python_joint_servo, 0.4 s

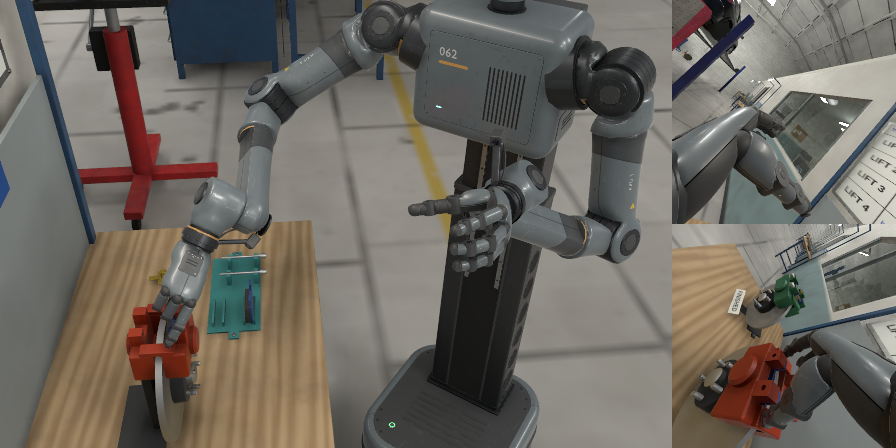R joints 27 52 -42 94 20 -46 11, 674 -297 269, 31 -39 -87, 84 53 6, 56, tips 16 -2 124, 28 97 125, 6 44 67, -13 42 60. L joints -1 14 -23 129 -47 -36 128, 558 137 586, 81 -58 4, -55 -79 -27, 96, tips 17 13 122, 29 -106 123, 6 -107 125, -18 -107 121. Torso joints 813. Camera 1218 428 1121, -66 -45 -60, -56 83 0
right.servo_j([0.475, 0.902, -0.727, 1.640, 0.354, -0.811, 0.186])
right.gripper.move(0.056)
right.move_thumb(0.016, -0.002, 0.124)
right.move_index(0.028, 0.097, 0.125)
right.move_middle(0.006, 0.044, 0.067)
right.move_ring(-0.013, 0.042, 0.060)
left.servo_j([-0.014, 0.239, -0.399, 2.258, -0.816, -0.636, 2.228])
left.gripper.move(0.096)
left.move_thumb(0.017, 0.013, 0.122)
left.move_index(0.029, -0.106, 0.123)
left.move_middle(0.006, -0.107, 0.125)
left.move_ring(-0.018, -0.107, 0.121)
torso.move(0.813)

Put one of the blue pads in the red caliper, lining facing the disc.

right.servo_j([0.485, 0.924, -0.718, 1.676, 0.383, -0.840, 0.177])
right.gripper.move(0.058)
right.move_thumb(0.017, -0.002, 0.124)
right.move_index(0.028, 0.098, 0.126)
right.move_middle(0.006, 0.044, 0.074)
right.move_ring(-0.013, 0.041, 0.066)
left.servo_j([-0.015, 0.239, -0.399, 2.259, -0.816, -0.636, 2.228])
